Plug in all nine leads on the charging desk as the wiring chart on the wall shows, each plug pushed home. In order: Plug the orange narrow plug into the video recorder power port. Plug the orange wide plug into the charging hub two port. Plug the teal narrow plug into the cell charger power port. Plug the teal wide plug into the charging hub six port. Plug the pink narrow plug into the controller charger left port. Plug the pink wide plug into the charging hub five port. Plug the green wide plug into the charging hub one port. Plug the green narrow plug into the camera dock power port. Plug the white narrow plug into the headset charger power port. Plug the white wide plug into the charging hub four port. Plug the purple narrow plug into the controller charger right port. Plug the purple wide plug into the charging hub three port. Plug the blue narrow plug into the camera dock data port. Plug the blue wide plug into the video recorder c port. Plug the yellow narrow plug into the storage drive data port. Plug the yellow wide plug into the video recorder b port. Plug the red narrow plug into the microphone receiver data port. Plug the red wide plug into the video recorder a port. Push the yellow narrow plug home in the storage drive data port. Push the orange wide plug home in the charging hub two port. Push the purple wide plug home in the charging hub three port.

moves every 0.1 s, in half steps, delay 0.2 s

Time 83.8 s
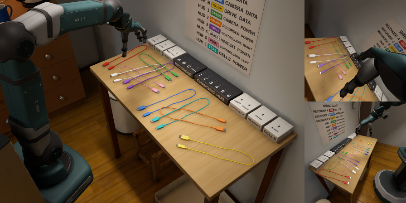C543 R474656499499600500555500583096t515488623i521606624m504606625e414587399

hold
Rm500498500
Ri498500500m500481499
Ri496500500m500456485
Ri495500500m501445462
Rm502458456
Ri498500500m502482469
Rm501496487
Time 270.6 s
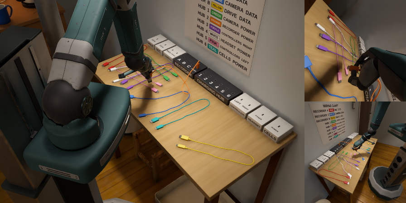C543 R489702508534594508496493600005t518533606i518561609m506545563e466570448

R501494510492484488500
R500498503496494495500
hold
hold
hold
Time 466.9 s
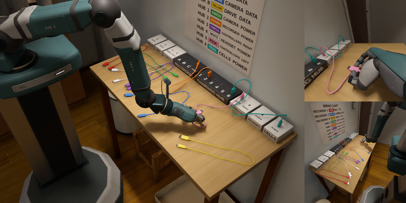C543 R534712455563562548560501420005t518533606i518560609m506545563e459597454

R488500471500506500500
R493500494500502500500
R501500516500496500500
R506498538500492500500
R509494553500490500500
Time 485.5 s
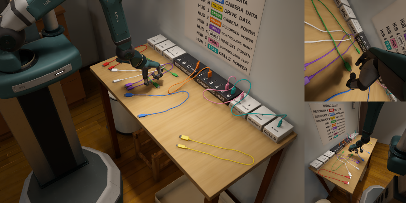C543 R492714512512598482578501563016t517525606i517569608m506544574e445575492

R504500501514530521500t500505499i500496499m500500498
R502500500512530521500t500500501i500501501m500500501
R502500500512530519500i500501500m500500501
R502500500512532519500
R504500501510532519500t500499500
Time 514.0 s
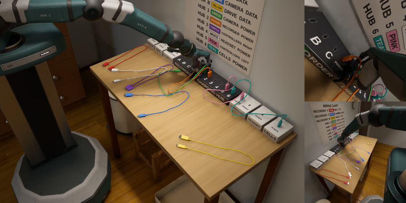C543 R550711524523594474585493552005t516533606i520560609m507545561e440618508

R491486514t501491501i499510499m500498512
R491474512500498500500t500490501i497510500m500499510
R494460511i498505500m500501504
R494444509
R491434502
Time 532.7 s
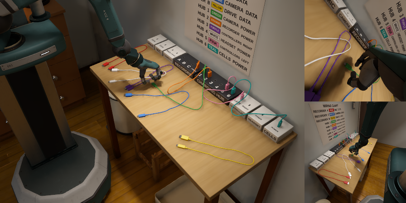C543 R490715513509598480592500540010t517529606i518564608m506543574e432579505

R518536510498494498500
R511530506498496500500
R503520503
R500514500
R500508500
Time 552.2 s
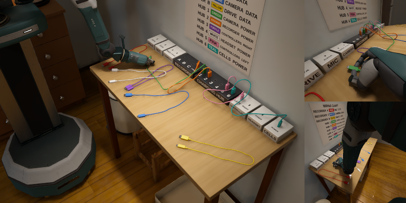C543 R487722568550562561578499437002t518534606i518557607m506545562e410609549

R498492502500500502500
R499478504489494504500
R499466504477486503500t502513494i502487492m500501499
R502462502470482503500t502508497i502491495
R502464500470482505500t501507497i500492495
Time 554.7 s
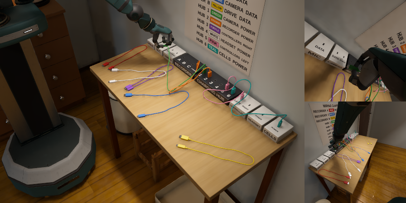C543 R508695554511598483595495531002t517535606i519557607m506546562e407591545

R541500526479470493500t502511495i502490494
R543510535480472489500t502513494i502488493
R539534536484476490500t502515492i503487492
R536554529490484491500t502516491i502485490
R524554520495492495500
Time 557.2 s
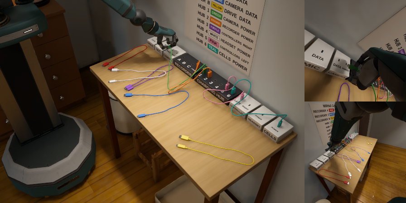C543 R510702561517598496597484518002t518535607i518557608m506546562e408595547

R460500489526526502500
R460502489527526500500
R459504491527526500500
R463504493527526500500
R466508498527524500500
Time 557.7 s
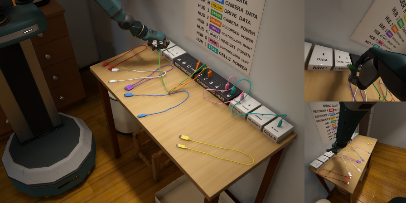C543 R499702559519597516598483489002t518535607i518557608m506546562e406587545

R466512505527524498500
R469518511529524498500
R474524517531522501500
R476530523531522501500
R480536526531520501500
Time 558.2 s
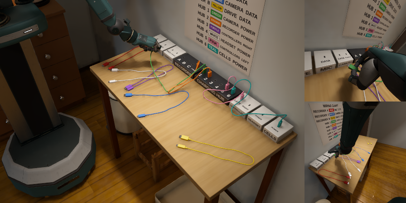C543 R490705561526590536592489463002t518535607i518557608m506546562e406587546

R482552525527518500500
R485562521523514499500
R491558512513508499500
R497544503
R498532500
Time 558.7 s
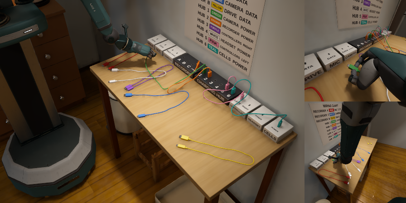C543 R486717567532579552585500447002t518535607i518557608m506546562e409598549

R500520500500500500500
R500510500
Rt500509496i502492496
Rt500510495i502491495
Rt500512494i502489494
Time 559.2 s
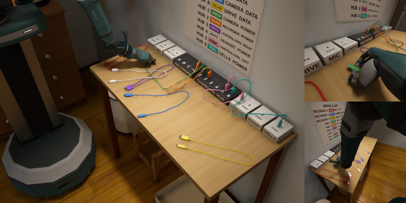C543 R486723568533579552585500447002t519535606i519557607m506546562e409602549

Rt500514493i502488492
R500500500i502487492
hold
hold
hold
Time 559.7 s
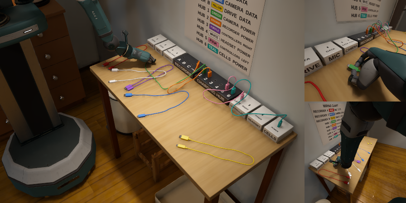C543 R486723568533579552585500447001t518535606i520557607m506546562e409602549

R500500500
hold
hold
hold
Rt501512494i500488493
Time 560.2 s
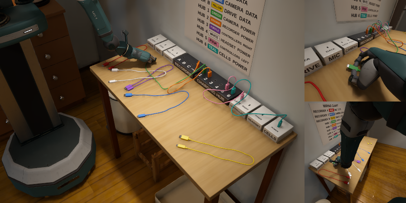C543 R486723568533579552585500447001t518535606i521557607m506546562e409602549

Rt500505498i499495498
Rt500499500i501500500
Rt500497501i502502500
Rt500497501i501502499
Ri501501499
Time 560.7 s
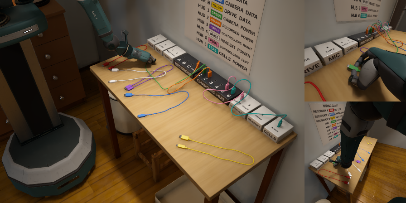C543 R486722567533579552585500447003t518534606i520558608m506546562e409602549

Rt500499500
R498504500
R497508497
Rt499499500
R498506498
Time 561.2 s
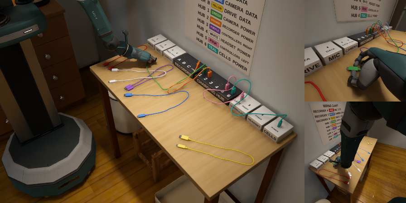C543 R486723568533579552585500447005t519533606i522560607m506546562e409602549

hold
Rt497498501
Rt497501502i499500501m500498509
Rt498503501i497496501m500498512
Rt498504501
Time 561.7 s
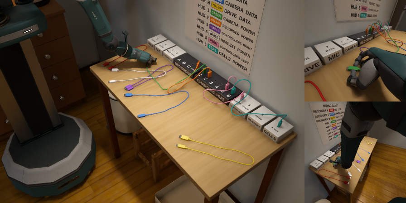C543 R486723567533579552585500447005t520532605i522560607m506545562e409602549

Rt498500500i498499500
Rt499504498i500497498m500501500
Rt499506497i500495497m500500497
Rt499507497
Rm500500497
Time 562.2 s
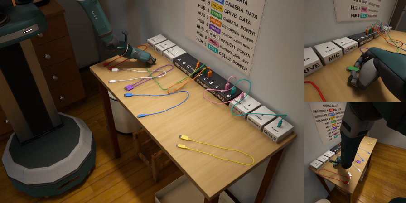C543 R486723567533579552585499447002t519534606i519558607m506544573e409602549

Ri501495498m500500497
Rm500500497
R498508500502502500500
R498508500510506494500m500500497
R498508500519514488500
R498508500526516483500
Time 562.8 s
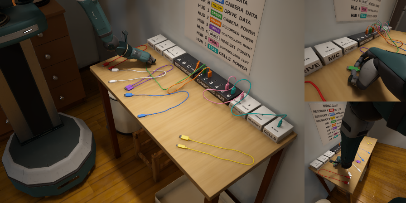C543 R486723567534578553584499446002t519534606i519558607m506544568e410603549

R498508500527516482500m500500497
R498508500520510486500
hold
Rm501501498
R496508501
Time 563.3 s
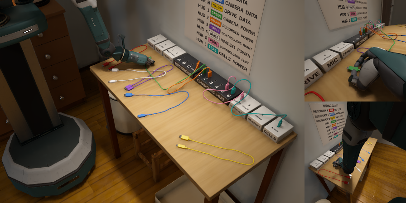C543 R487722567550562561578499437002t518534606i519558608m506544564e410609549

Rt501507497i501494497
Rt501512494i502489494m500500501
Rt502517491i503485491
R496502501m500499500
R498494502i503484490m500500499
R500480502491496502500
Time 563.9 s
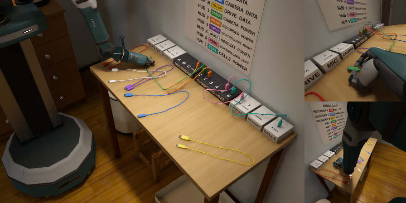C543 R486722567550562561578499437002t518535606i518558608m506545564e410608549

R500468502479488503500t502514493i503486492
R500462500470484505500t501509495i501490494m500501499
R502464498470482507500t500507496i501492496
R507464497470480505500
R509468496468480505500
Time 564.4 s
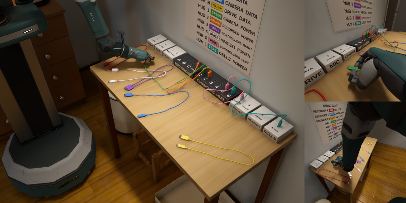C543 R486716567543572554583492445002t519535606i518558608m506545563e409598548

R513470495470480505500
R518472492470480507500
R521474488470480507500
R522474486470480505500
R524476487470478505500
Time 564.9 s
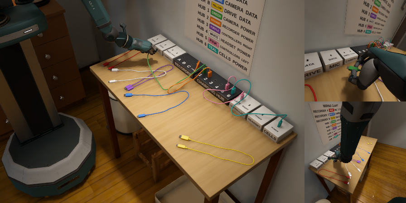C543 R489709565530588538592484465002t518535606i518558608m506546562e406589547

R526476485472478508500
R526478485472478508500
R526480485472478506500
R528480484472476506500
R528480484473476508500
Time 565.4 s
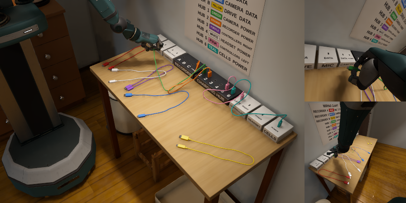C543 R495703560519597517598483489002t518535606i518558608m506546562e405586546

R528480486473476508500
R528480486474476506500
R529480488474474504500
R529482490474474504500
R530484495476474505500m500499500
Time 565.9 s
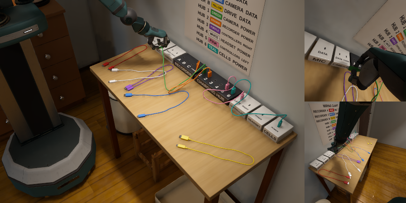C543 R503698556511599496598490515002t518535606i518558608m506546562e406587545

R533486499477474503500t501509496i502491495
R536488506478472499500
R536492512478470497500
R540498523479470495500t501511494i502489493
R543508535479470491500t501513493i502487492
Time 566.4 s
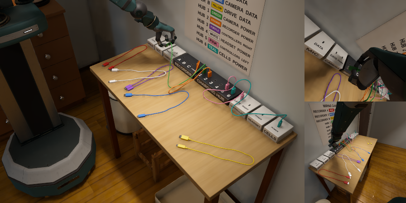C543 R512694555513596477591498541002t519535606i519558608m506545562e408594546

R541528536484476490500t501514492i503486491
R538550531490482491500t501516491i502484490
R526556522493490494500t501517490i500484489
R515548514
R505528505t502516491i503485490
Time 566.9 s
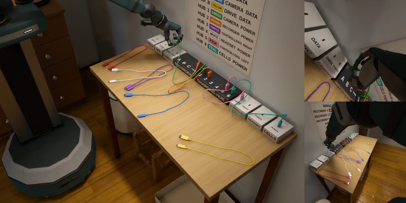C543 R523701563524591466580501560002t519535606i519558608m506545562e411614550

Rt501512494i501488493
Rt501507496i501492495
R500500502500500500500
hold
R500500500
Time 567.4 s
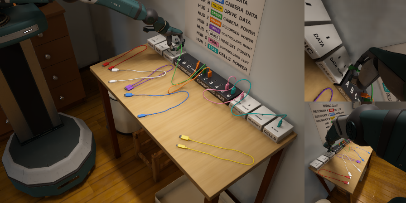C543 R524706564526591466580500560002t519534607i518558608m506545562e410619550

hold
hold
R503510497504506501500
R506520493508510502500
R505518495506508501500t499507497i501493497
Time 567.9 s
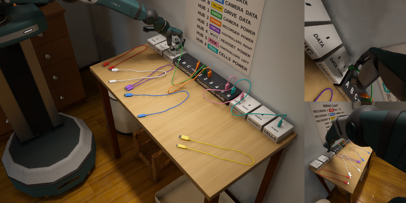C543 R524707564525591467581500559002t519534606i518557607m506545562e410620550

R502512498
R498508502
R495508503t500508497i501493496
R495506503
R495504505t501509496i502491495
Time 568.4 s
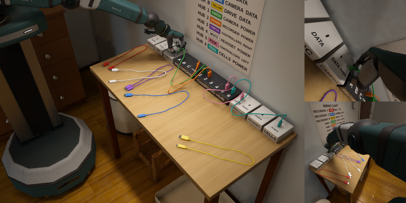C543 R524710563523592469583498556002t518535606i518558608m506545562e410625550

R495504505500498500500t502510495i502489494
R495504505t502512494i502488492
R492506506t502513494i503487492
R492506508t502514493i503486491
R491508510
